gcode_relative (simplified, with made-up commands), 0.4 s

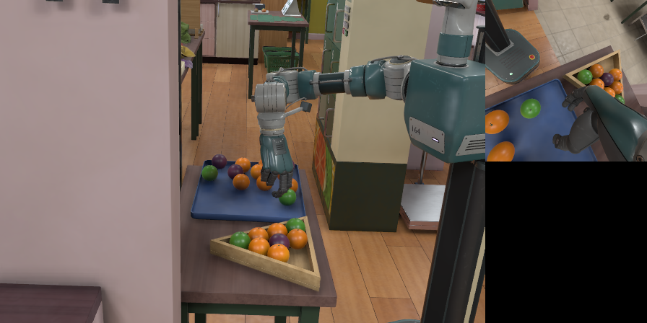R 453 -116 858, 5 -47 -88, -12 87 -47, 54, tips 15 12 124, 24 81 125, 6 81 125, -10 41 66, -22 40 60. Camera 973 1044 1419, -33 -87 -37, -94 34 3

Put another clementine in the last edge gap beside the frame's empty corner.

G91 G1 X-26.3 Y-82.1 Z-9.4 A-0.6 B-0.6 C-9.2 S54.3
